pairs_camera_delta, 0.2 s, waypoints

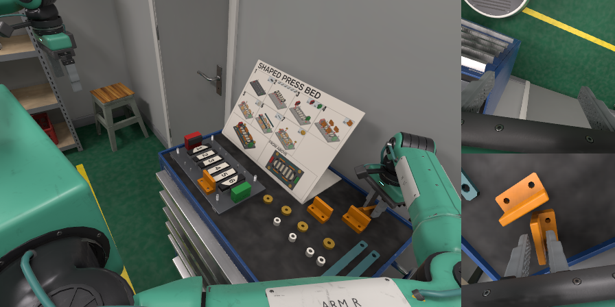R 389 152 713, -6 77 64, -26 -63 73, 21. L -442 -201 700, -5 77 64, -73 -47 50, 110. Base. Camera 593, 5 -76 -64

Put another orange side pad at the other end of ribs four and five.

R: position x=+1 y=+0 z=+0 grip=-21 | L: position x=+0 y=+0 z=+0 | base forward=+0 left=+0 turn_left=+0.0
